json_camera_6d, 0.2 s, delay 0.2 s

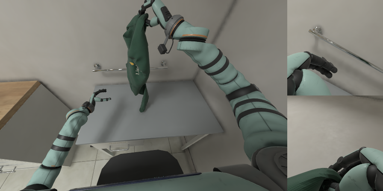R -2 -287 351, -66 -30 69, -24 -79 -57, 2, tips 17 34 103, 22 48 105, 4 48 105. L -231 -6 601, 80 -25 54, 56 64 -53, 70, tips 13 2 104, 18 -80 106, 3 -81 105. Base. Head -6 49. Camera 881, 0 -64 -77
{"right": {"position": [-0.002, -0.287, 0.351], "rotation": [-0.716, 0.537, -0.446, -0.239, -0.788, -0.567], "gripper": 0.002, "thumb": [0.017, 0.034, 0.103], "index": [0.022, 0.048, 0.105], "middle": [0.004, 0.048, 0.105]}, "left": {"position": [-0.231, -0.006, 0.601], "rotation": [0.214, -0.727, -0.653, 0.555, 0.640, -0.531], "gripper": 0.070, "thumb": [0.013, 0.002, 0.104], "index": [0.018, -0.080, 0.106], "middle": [0.003, -0.081, 0.105]}, "base": [0.000, 0.000, 0.000], "head": [-0.100, 0.849]}

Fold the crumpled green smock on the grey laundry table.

{"right": {"position": [-0.002, -0.292, 0.351], "rotation": [-0.593, 0.620, -0.515, -0.272, -0.755, -0.597], "gripper": 0.000, "thumb": [0.016, 0.055, 0.092], "index": [0.017, 0.032, 0.097], "middle": [0.004, 0.039, 0.100]}, "left": {"position": [-0.231, -0.006, 0.601], "rotation": [0.214, -0.727, -0.653, 0.555, 0.640, -0.531], "gripper": 0.070, "thumb": [0.013, 0.002, 0.104], "index": [0.018, -0.080, 0.106], "middle": [0.003, -0.081, 0.105]}, "base": [0.000, 0.000, 0.000], "head": [-0.098, 0.849]}
